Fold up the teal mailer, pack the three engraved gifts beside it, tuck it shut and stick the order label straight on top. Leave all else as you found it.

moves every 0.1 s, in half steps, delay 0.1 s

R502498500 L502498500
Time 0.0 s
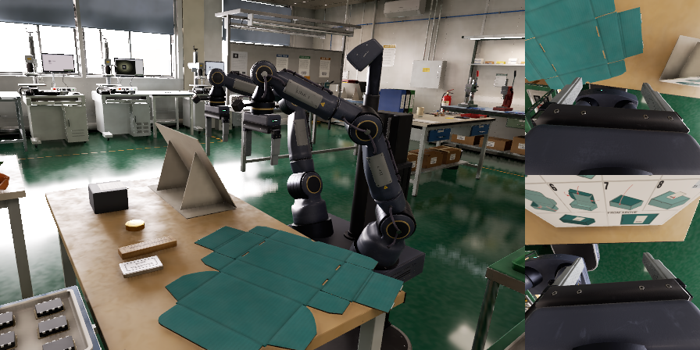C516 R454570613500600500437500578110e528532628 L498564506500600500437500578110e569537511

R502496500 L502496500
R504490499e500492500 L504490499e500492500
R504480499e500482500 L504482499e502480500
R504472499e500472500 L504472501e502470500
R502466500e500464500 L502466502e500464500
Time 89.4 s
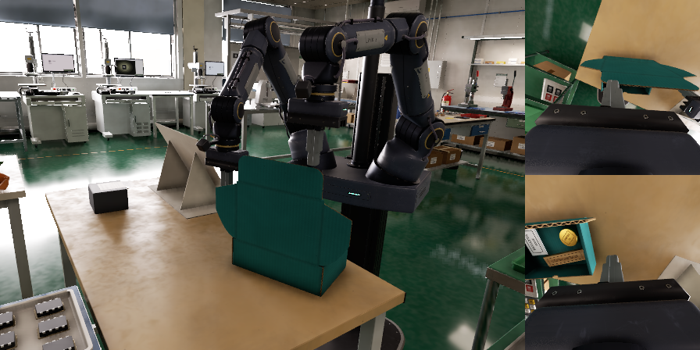C516 R476587490501600500415501552000e496478548 L524549438500600500415500552000e582478491

L508506515
L513506516
L515506520
L520510527
L525518535
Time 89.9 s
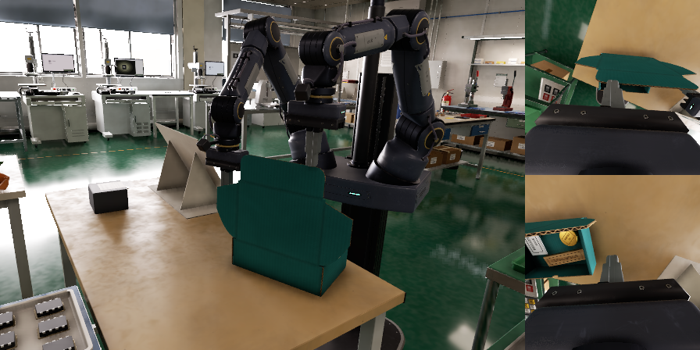C516 R476587490501600500415501552000e496478548 L526550443499600500415499552000e583476494

L528530540
L526546539
L523564533
L518586526
L512584514
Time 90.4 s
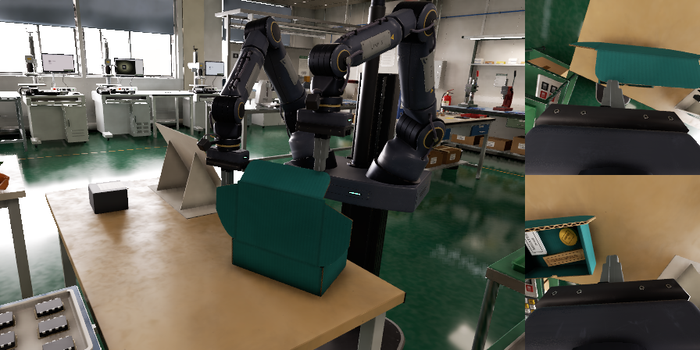C516 R476587490501600500415501552000e496478547 L532560453500600500415500553000e588471498

L505568505
L499560496
L491552483
L489542479
L502500498
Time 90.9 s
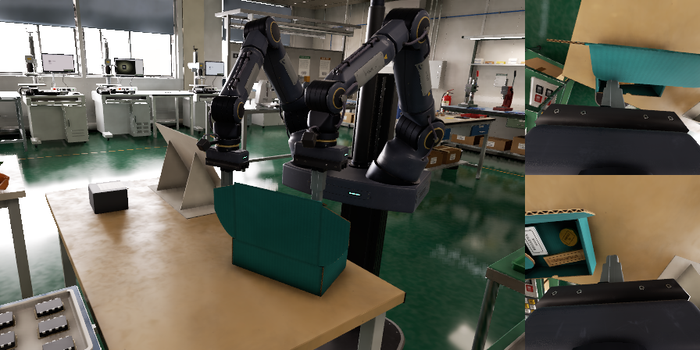C516 R476586490501600500415501552000e496478547 L531574451500600500415500552000e584475495

L515456520
L513424518
L510418501
L533438477
L567466460
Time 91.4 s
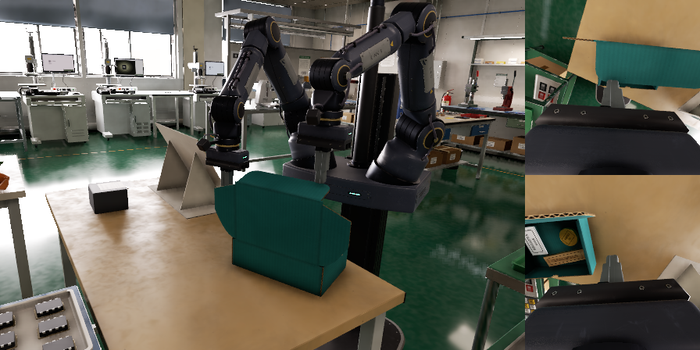C516 R476586490501600500415501552000e496478548 L533560452499600500415499553000e589471498

L584496453
L586512455
L585524457
L579526462
L551518476
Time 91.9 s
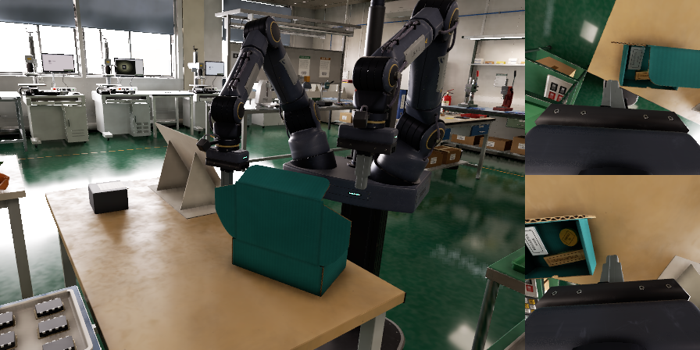C516 R476586490501600500415501552000e496478548 L555562440499600500415499553000e600469494

hold
hold
hold
hold
hold
R484484484489502494500 L495526482500498514500
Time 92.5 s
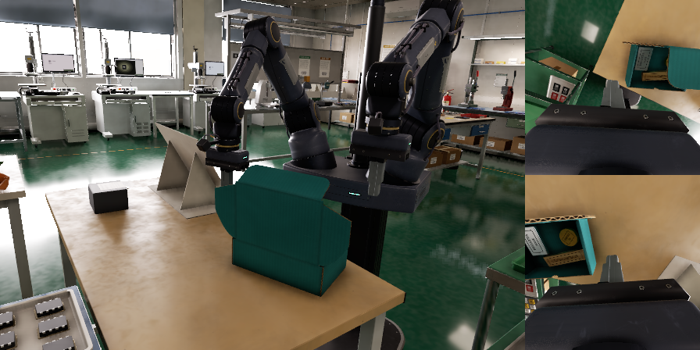C516 R476586490501600500415501552000e496478548 L559564438500600500415500553000e602469493

R465470467476504485500 L490554463502498528500
R459466457471502482500 L487566453503498534500
R463470453469502482500 L481562450503496536500
R477482443469502482500 L463546455503496536500
R489494439471502482500 L448524461501498534500
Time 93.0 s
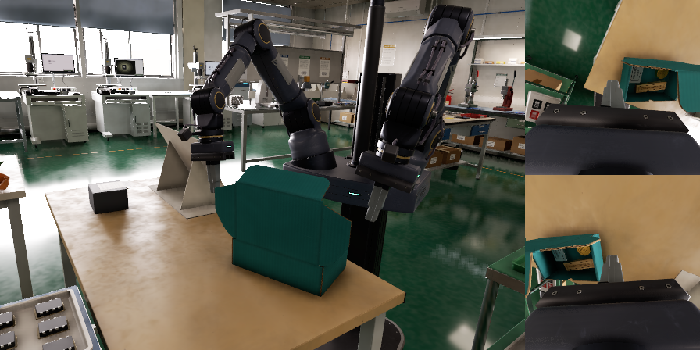C516 R468580481512597481417520552000e488480553 L556576429478597502416480551000e605476482

R502500459482502488500 L457508480501498522500
R512498484 L478500501
R521496505 L497496519
R521496517 L506496527
R526496524 L509496533
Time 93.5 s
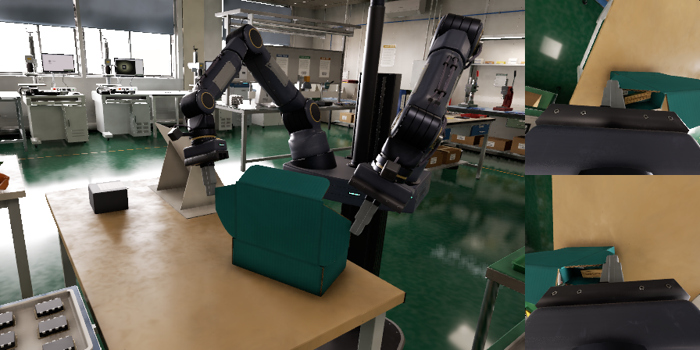C516 R469580473520593468420534549000e483483554 L548580425463593503420466549000e607480476

R532496528 L508496541
R542496526 L503496550
R554494520 L494494555
R564494507 L478494560
R566498494 L466498556
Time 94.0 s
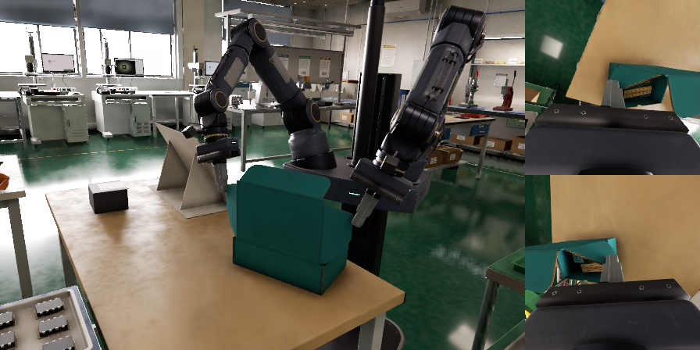C516 R477579479519593468420534550000e486478558 L550579435463593503419466549000e610475482

R569500478 L447500552
R562502471 L444502543
R510502497 L491500507e490500503
R450502534500500498540 L552500470500500502540e523502491
R420508548499502496540 L580508450502498502540
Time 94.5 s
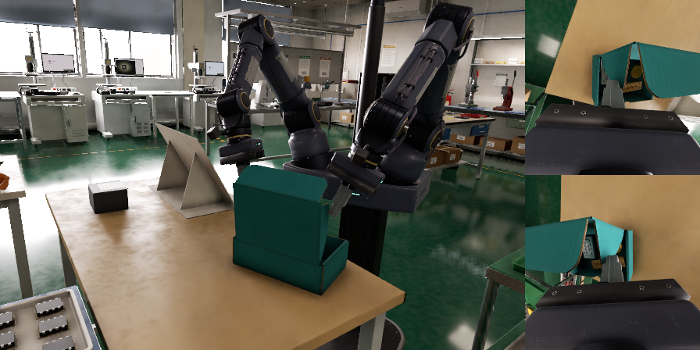C516 R489579476520593468420534549000e491476556 L541579445463593503420466549000e606473485

R416514547501504494540 L581516444506496501540
R413510539503506493540 L574512439508494501540
R421496526503506492540 L558496441508494501540
R451462497503506492540 L520462457508494501540
R485434468503506492540 L478432473508494501540
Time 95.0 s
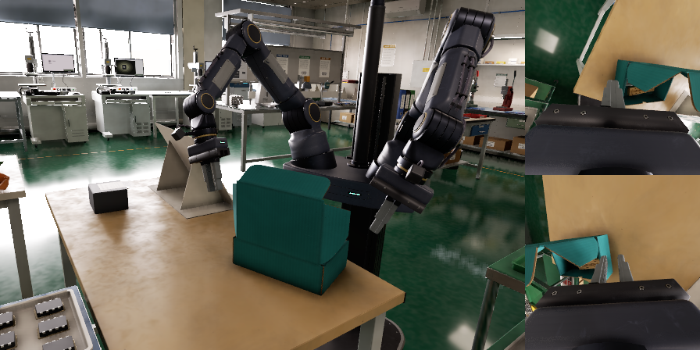C516 R467581486524592468424538553026e481481562 L560581429461592507418462544000e614478478

R516428447503506493540 L446428492508494501540
R540444440503506493540 L428444509508494501540
R562474440503506492540 L419474528508494501540
R580496440503506492526 L411496543508494503540
R587510443503506492500 L411510552508494503540
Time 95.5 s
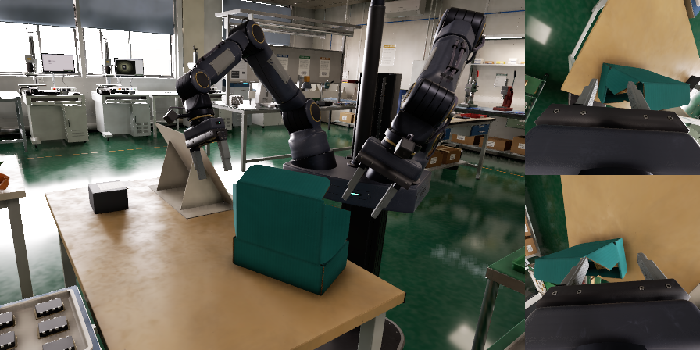C516 R474567472529591470431542559105e486481554 L544567429460591512416458535069e606477480

R581510448501506492500 L417510551508496501534
R550506470 L448506532504498501500
R517500491
R502498502500500500500
L502498502
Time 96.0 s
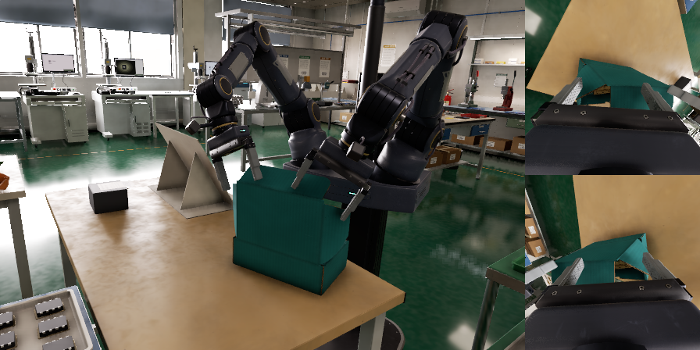C516 R488569463532590470435544561109e489482549 L530569437459590515416456531110e600479480

R503500504500500502500 L502500502500498498500
R507504507507504507500 L507506507497494490500
R514510510512508512500 L514512514493492483500
R516510512510510513500 L511510517496490484500
R514506512505512507500 L507506517497488492500
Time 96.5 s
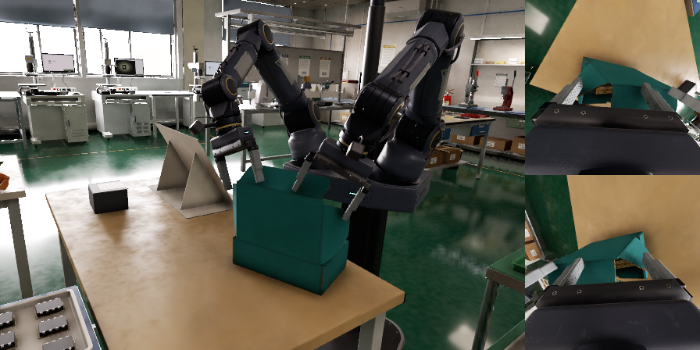C516 R489570464527592473435538565109e492480547 L531570438464593512412462529110e598477483

R521508519500512498500 L508508525500486502500
R530510528495512493489 L510510537503486510489
R537514533488512490500 L511514547504488516500
R539516531484508486479 L511516549503492520478
R531518530484502486500 L512514541505498521500
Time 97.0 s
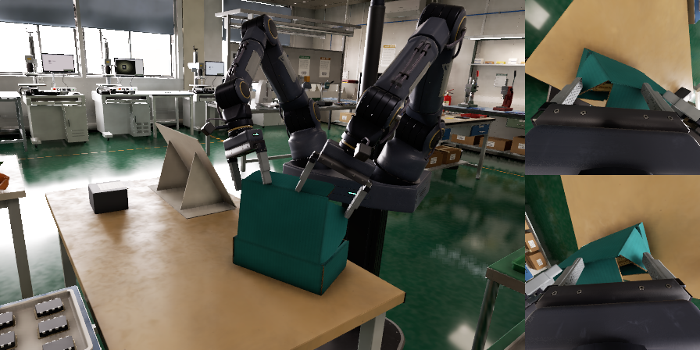C516 R495572469526591467443542571104e494476553 L533572446459591508411458518110e602473486

R518520528486496488500 L509514533505504519500
R518522524486494488500 L510516529505506519500
R519520519486492490500 L512520527505508518500
R519520519488488490500 L512520525504514516500
R517520520491484491500 L513520522504518512500
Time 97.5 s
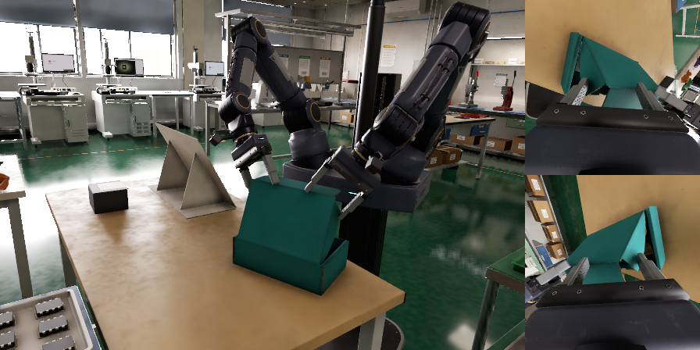C516 R502576476539581456447559561089e485478561 L536576455443581514421441518089e614475482

R515520520493480493500 L513520522503520510500
R513518520493480493503 L511518521503520510503
R513520518495480493500 L511520519503522508500
R513522518495478495500 L511522519501522506500
R513524516497476496500 L511522519501522504500
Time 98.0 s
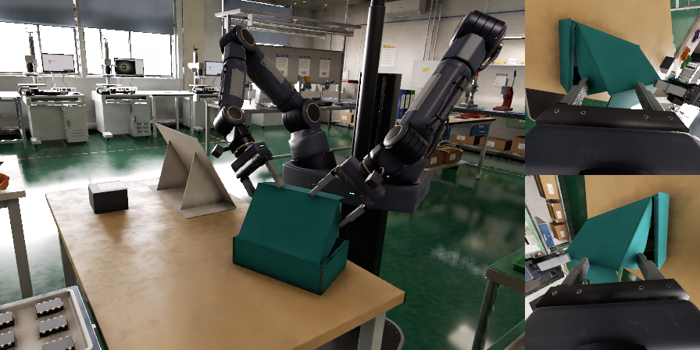C516 R506582481552575458442567547089e476485563 L539582460439575527432433530089e618480475

R513522516497476496500 L511522519503522504500
R510524515498478498500 L511524517502524502500
R510526515500478500500 L510526515500524500500
R510526513500478502500 L508526515498522498500
R510526513500478502500 L506526513498520498500
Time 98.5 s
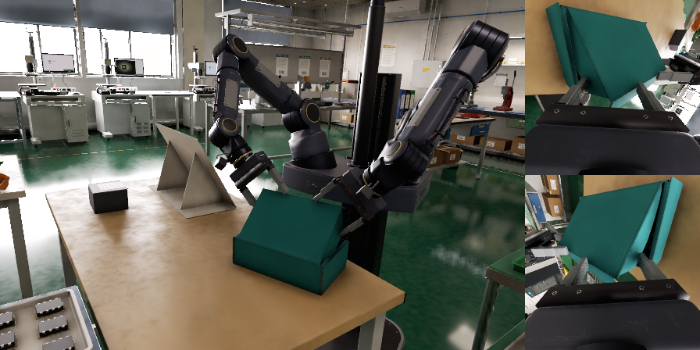C516 R508589485562573471434568532092e471492559 L542589465446573542442432545092e616487469

R507516507500486500500 L503516510500512498500
hold
R502500502
hold
R500498502500500500490
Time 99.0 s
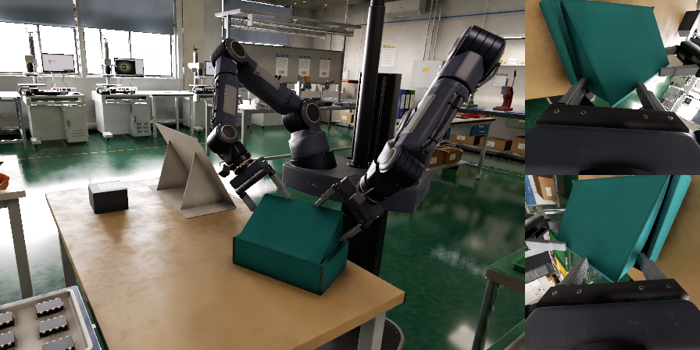C516 R509592487563574476431568526092e471494557 L543592466450574545445433549092e615489468

R497496505500500500490
R489492508500500500490
R485488510502506502500
R486486512507514503478
R486488512510522502500
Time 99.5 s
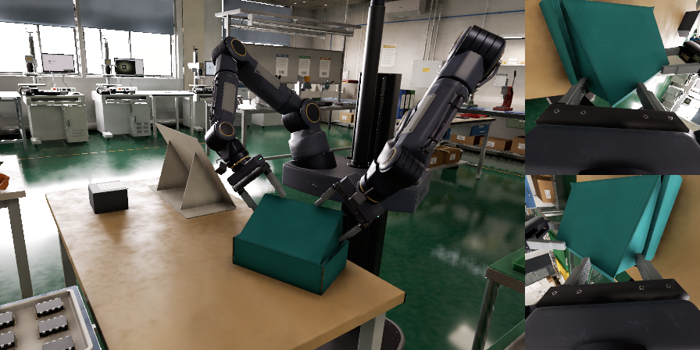C516 R506590488561575475432566531082e472491560 L542592466450574545445432549092e615488468

R485488510513530504500
R487486510515532506500
R487484510517534506500
R487484508515534506500
R489484508515532506500
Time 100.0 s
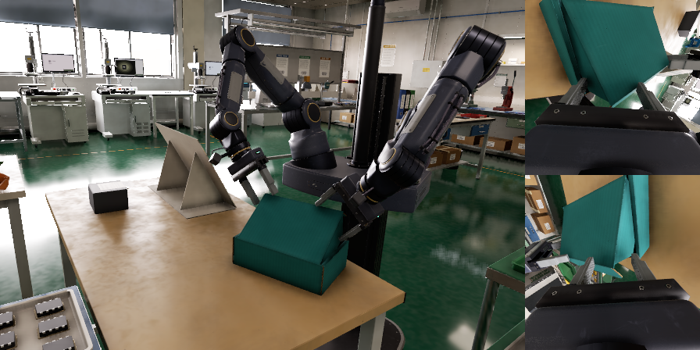C516 R503587490551581470441558556068e477484563 L542592466450574545445433549092e615488468

R491482507515532506500
R491480507517532506500
R495480507517532506500
R499480504515532506500
R506486501515532506500
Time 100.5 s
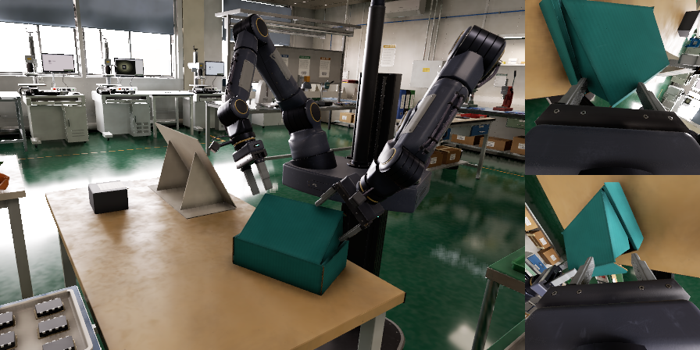C516 R500582492537588469460545580068e487475564 L543592466450574545445433549092e615488468

R514494498515532506500
R519498495515534506500
R519502495515534506500
R519506495517532506500 L500500502
R519506493517532506500
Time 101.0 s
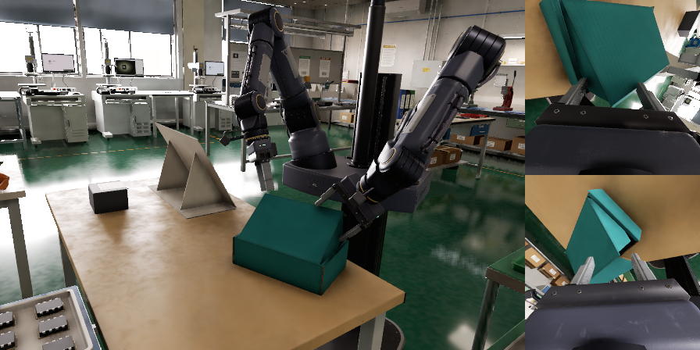C516 R504581491523593473484531594068e498470561 L543592466450574545445433549092e615489468

R519506493515534506500
R519506495515534506500
R519506495515532506500
R519506493517532506500
R519506493517534506500
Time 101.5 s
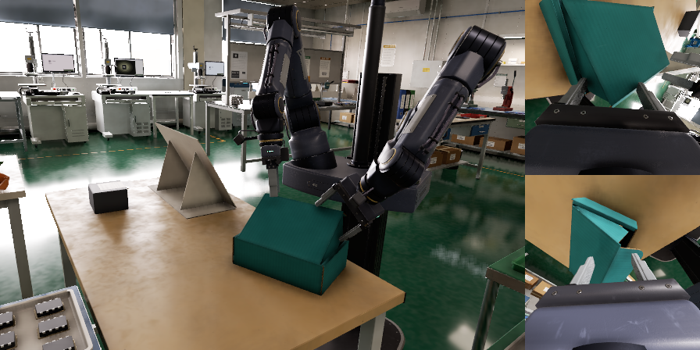C516 R509583488511598482513517598068e512468552 L543592466450574545445432549092e615489468

R519506495515534506500
R518504495515532504500
R518506495515532504500
R518506495515532506500
R518508495513530506496
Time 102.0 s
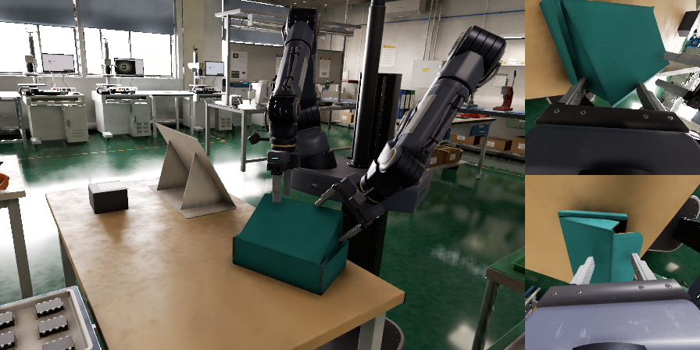C516 R515585486502600496545502589068e529471542 L543592466450574545445432549092e615489468

R512516498507518505500
R504522501500506502500 L500498502
R501516504 L508488497
L508480485498500500518
L484484460493496491500
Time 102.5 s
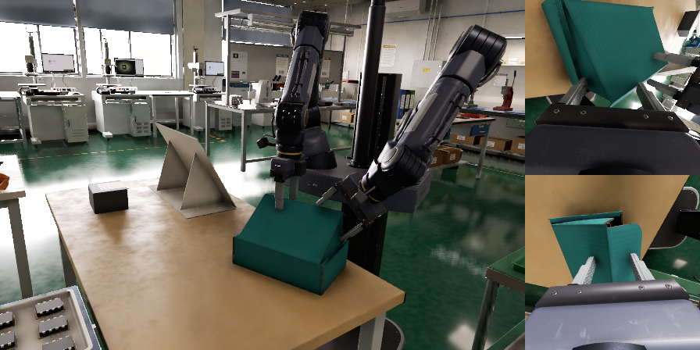C516 R516589486500600499552501585064e532473538 L544590465450574545445432549092e615488468

L453494440487492482500
R500500502500500500500 L434500433485490478500
L428506434483490478500
L421518447483490478500
L416530464483488478500
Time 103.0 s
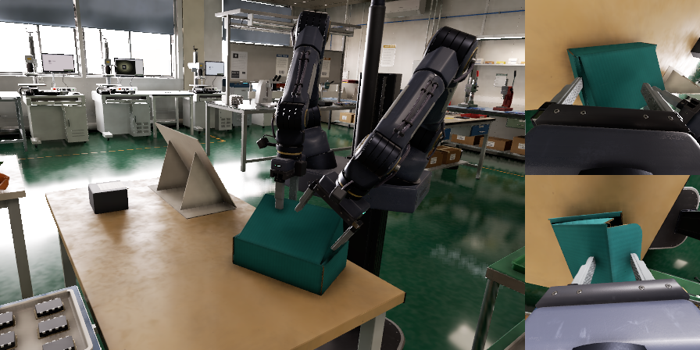C516 R516589486499600499552502585064e532473538 L527591447462587531430451552110e596490470

L416544482483488478500
L422554495483488478500
L441570511485490482500
R500502502498500500495 L462580520488494488500e426546521
R500506502489500508500 L487570518
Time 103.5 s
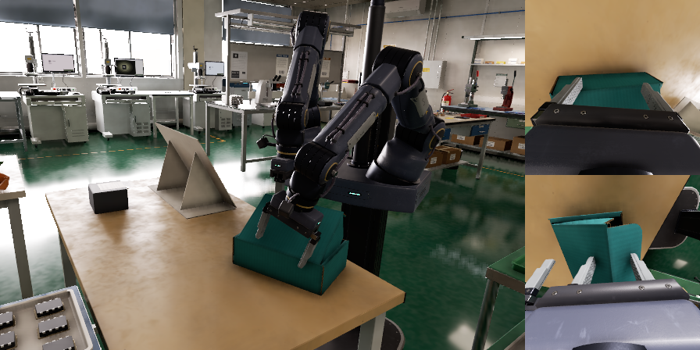C516 R516589486499600498552502585064e532473538 L510607447476596516419471550110e572501475

R498512500478500515489 L500546512
R498512498472500516500 L505520507
R497508496472500516493
R497506494472500516500
R497506494472500518490
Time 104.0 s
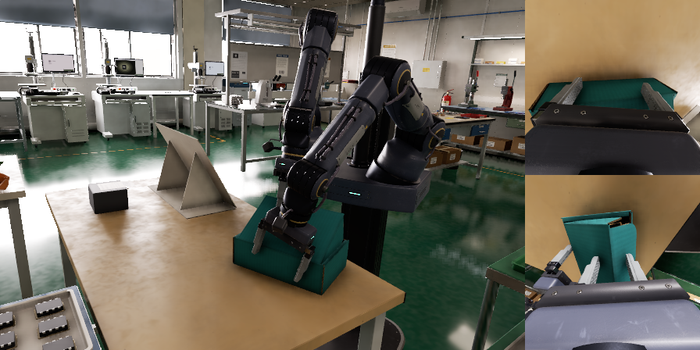C516 R516592485487597477550526582048e538471541 L510613448476596515418472551110e570504475

R497504494472500518493
R497504494476500516500
R495502495483500509500
R498504498493500505500
R501514504491500505500
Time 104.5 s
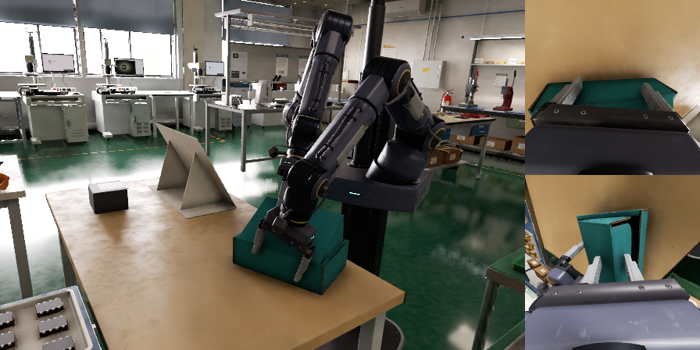C516 R515592484476588459546548575041e549472541 L510613448476596514418472551110e569504475

R503524506487500508500
R505530507491500507500
R505528509
R503518506498500500500
hold
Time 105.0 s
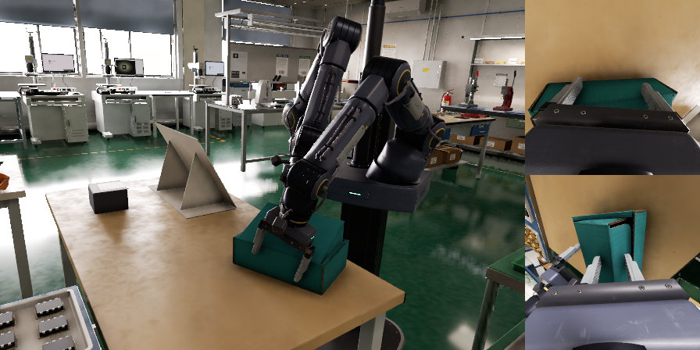C516 R516598485472584453543555572043e554477537 L510613448476596515418472551110e569504475

hold
hold
R505504507511500494513
R508506515520500487527 L500496502
R511508519526500484500 L498480498500498500500
R511512521526500484500 L497458492
